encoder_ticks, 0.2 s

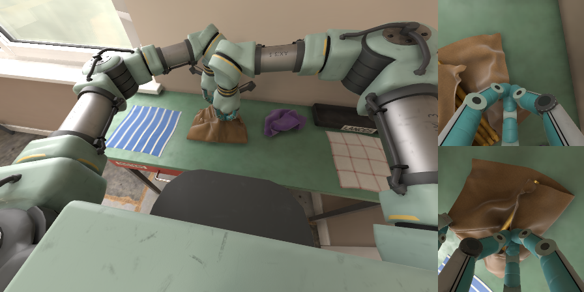R joints 102 6 -101 96 -122 93 56, 504 57 844, 25 3 -97, -96 -12 -25, 0, tips 0 -7 147, 7 3 149, -2 4 148. L joints 88 24 -83 81 -139 111 30, 609 126 827, 18 3 -98, 97 16 19, 0, tips 0 4 148, 6 -3 149, -5 -4 148. Torso joints 224. Base. Head 10 56. Camera 97 13 1248, 55 10 -83, 17 -99 0
3208,2112,901,3137,662,3104,2691,0,0,-7,147,7,3,149,-2,4,148,3044,2316,1100,2973,465,3309,2392,0,0,4,148,6,-3,149,-5,-4,148,224,0,0,2048,2161,2684

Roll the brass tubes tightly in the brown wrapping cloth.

3221,2115,908,3178,657,3116,2722,52,0,25,123,-34,-19,108,34,-19,108,3058,2326,1101,3007,469,3328,2406,53,0,-29,123,-33,19,109,31,18,111,224,0,0,2048,2160,2684
